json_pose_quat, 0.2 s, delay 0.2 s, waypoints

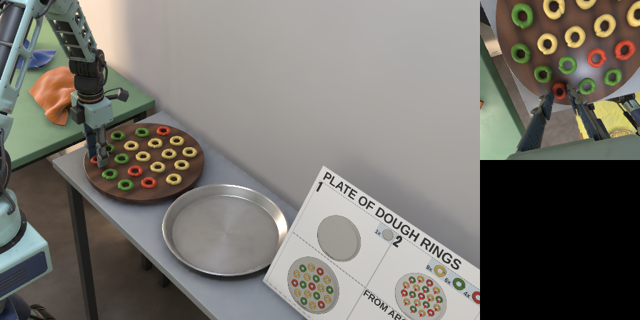R 427 243 52, 0 0 -100, -2 -100 0, 34. Base. Camera -238 -874 1110, 57 52 -64, 71 -70 6
{"arm": {"position": [0.427, 0.243, 0.052], "rotation": [0.002, 1.000, -0.012, 0.001], "gripper": 0.034}, "base": [0.000, 0.000, 0.000]}

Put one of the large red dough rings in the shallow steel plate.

{"arm": {"position": [0.435, 0.208, 0.082], "rotation": [0.004, 1.000, -0.012, 0.001], "gripper": 0.031}}
